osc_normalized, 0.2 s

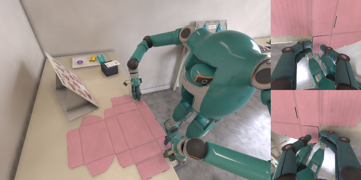R 371 -188 25, 0 47 -88, 0 -88 -47, 24, tips 0 -21 146, 12 20 147, -12 20 147. L 368 195 23, 0 -48 -88, 0 -88 48, 23, tips 0 21 145, 12 -19 146, -12 -19 146. Base. Camera 677 429 699, -32 -68 -66, -92 38 4

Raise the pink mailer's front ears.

[0.000, 0.001, -0.006, 0.000, 0.000, 0.000, 0.63, 0.000, 0.000, 0.000, 0.000, 0.000, 0.000, 0.000, 0.000, 0.000, 0.000, 0.003, -0.005, 0.000, 0.000, 0.000, 0.63, 0.000, 0.000, 0.000, 0.000, 0.000, 0.000, 0.000, 0.000, 0.000, 0.000, 0.000, 0.000]
